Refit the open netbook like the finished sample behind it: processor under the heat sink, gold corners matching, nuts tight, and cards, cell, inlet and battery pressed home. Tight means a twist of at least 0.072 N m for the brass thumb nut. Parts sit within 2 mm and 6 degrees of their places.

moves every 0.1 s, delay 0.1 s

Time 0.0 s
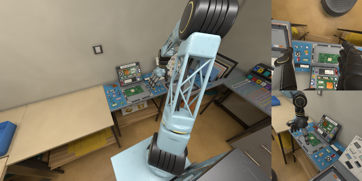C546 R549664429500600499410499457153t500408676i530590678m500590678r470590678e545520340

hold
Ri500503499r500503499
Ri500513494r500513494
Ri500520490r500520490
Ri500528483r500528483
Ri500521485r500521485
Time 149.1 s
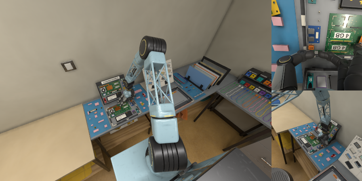C546 R477731430497600499412497453011t500481658i530618662m500515660r470619662e517562385

Ri500502498r500503497
R500499500i500501499r500502498
R500498500i500502498r500502498
R500497500i500503497
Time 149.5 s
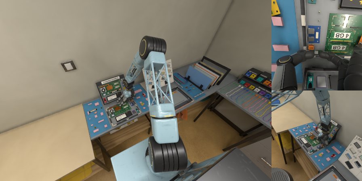C546 R477731430497600499412497453013t500481658i530621660m500517660r470623658e517562385

R500497500i500504496
R500497500
hold
hold
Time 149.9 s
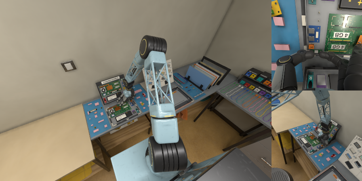C546 R477730430497600499412497453013t500481658i530621660m500517660r470624657e517561384

hold
R506497502500502500500t500497500m500504500
R513494505500505500500t500496500
R520491508500509500500
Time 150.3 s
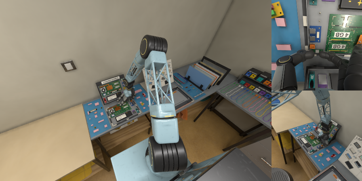C546 R479729431497600499411497455016t500480658i530621660m500518660r470624657e518560384

R526490510500512500500
R532487513500514500500m500501500
R536485514499516500500
R538484515499517501500
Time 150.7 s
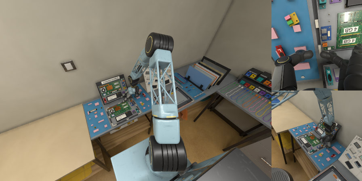C546 R491724436497600500404497473020t500477658i530621660m500521660r470624657e524557382

R538484515500517501500
R538483515500517500500
R537484515499517500500
R535486517499517500500
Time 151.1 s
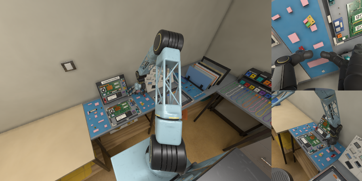C546 R507716443496600500400496499021t500477658i530621660m500521660r470624657e534554380

R530489520500516500500
R510500526500511499500
R489511531499505498500
R480517532498502498500
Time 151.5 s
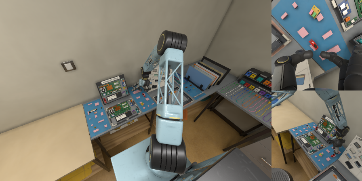C546 R515714453496600500402496519021t500477658i530621660m500521660r470624657e538554380

R482515528499502499500
R487510521500501499500
R489508517
R487507516500497499500
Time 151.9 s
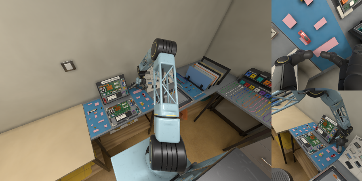C546 R508720463498600497402499521021t500477658i530621660m500521660r470624657e532566388

R485507517500494499500
R484507517501493499500
R485507516501493499500
R491504514500492500500
